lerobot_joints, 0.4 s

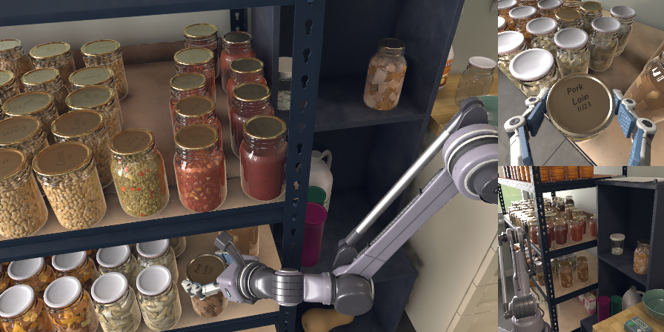R joints -44 52 156 -44 47 55, 535 348 129, 84 11 -53, 13 -99 0, 82. Camera 76 640 830, 58 -53 -62, -68 -73 -2
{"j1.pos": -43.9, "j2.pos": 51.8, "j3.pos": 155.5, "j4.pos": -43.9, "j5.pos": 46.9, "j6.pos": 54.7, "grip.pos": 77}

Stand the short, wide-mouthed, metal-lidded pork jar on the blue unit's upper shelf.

{"j1.pos": -52.9, "j2.pos": 46.8, "j3.pos": 152.5, "j4.pos": -54.8, "j5.pos": 64.7, "j6.pos": 73.7, "grip.pos": 68}
